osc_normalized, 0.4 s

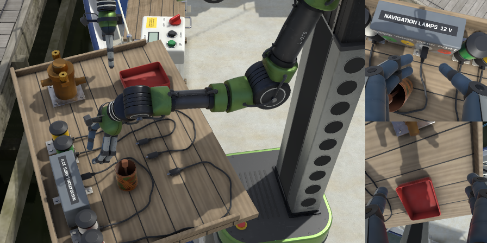R 595 -166 139, 5 6 -100, 2 -100 -5, 126, tips 0 -75 146, 12 74 147, -12 74 147. L 660 242 115, 48 25 -84, 38 -93 -6, 42, tips 0 30 145, 12 -30 147, -12 -29 147. Base. Camera 548 1153 1241, -10 -66 -75, -99 15 0

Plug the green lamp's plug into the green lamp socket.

[0.000, 0.000, 0.000, 0.000, 0.000, 0.000, -1.00, 0.000, 0.000, 0.000, 0.000, 0.000, 0.000, 0.000, 0.000, 0.000, -0.266, -0.196, 0.032, 0.137, -0.375, -0.015, 0.32, 0.000, 0.000, 0.000, 0.000, 0.000, 0.000, 0.000, 0.000, 0.000, 0.000, 0.000, 0.000]
